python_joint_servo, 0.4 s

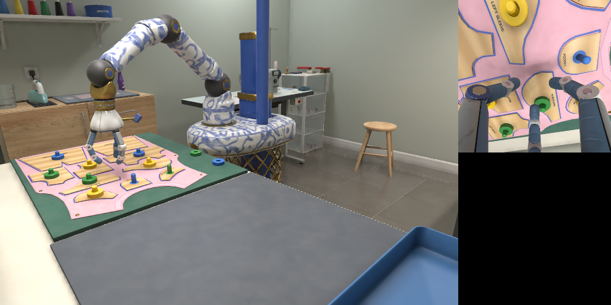R joints -10 44 11 75 -10 60 -24, 604 152 77, 2 -1 -100, 70 71 1, 53, tips 0 -34 146, 30 17 147, -30 17 147. Torso joints 478. Base. Camera 910 1082 386, -61 -73 -32, -76 65 -3
arm.servo_j([-0.166, 0.774, 0.187, 1.317, -0.169, 1.045, -0.412])
arm.gripper.move(0.053)
arm.move_thumb(0.000, -0.034, 0.146)
arm.move_index(0.030, 0.017, 0.147)
arm.move_middle(-0.030, 0.017, 0.147)
torso.move(0.478)
base.move(0.000, 0.000, 0.000)

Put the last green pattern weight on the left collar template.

arm.servo_j([-0.175, 0.537, 0.203, 1.746, -0.151, 0.867, -0.347])
arm.move_index(0.030, 0.017, 0.146)
